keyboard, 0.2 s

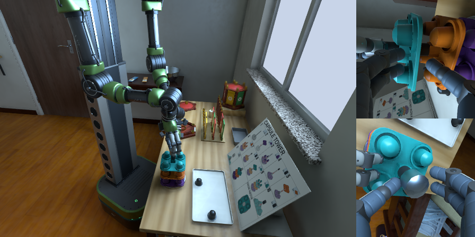R -7 541 606, 17 90 -39, 37 -43 -82, 37, tips 0 -27 145, 12 26 146, -12 27 147. L -4 606 661, -4 15 -99, 0 99 15, 27, tips 0 23 146, 12 -22 147, -12 -22 146. Base. Camera 722, 1 53 85, 100 -3 0

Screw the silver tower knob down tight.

R> a1 s1 q23 x3
